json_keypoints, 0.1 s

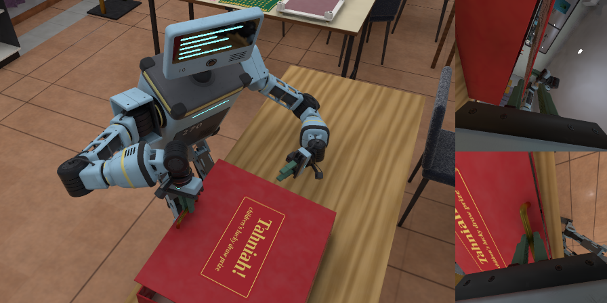R 449 -309 1026, 11 5 -99, -90 -41 -12, 12. L 490 67 961, 10 -99 8, 19 9 98, 28. Base. Camera 1200 -773 2056, -57 47 -67, 64 77 0
{"right": {"points": [435.4, -314.5, 1145.2, 462.8, -302.2, 1028.0, 434.2, -315.4, 1024.2]}, "left": {"points": [478.2, 186.5, 951.6, 494.2, 69.7, 984.7, 485.1, 65.1, 937.3]}, "base": [0.0, 0.0, 0.000]}

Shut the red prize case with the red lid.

{"right": {"points": [434.6, -313.9, 1146.4, 460.7, -302.3, 1029.0, 434.9, -313.9, 1025.6]}, "left": {"points": [478.8, 187.4, 951.5, 494.4, 70.6, 984.7, 485.3, 66.0, 937.3]}, "base": [-0.1, 0.1, 0.000]}
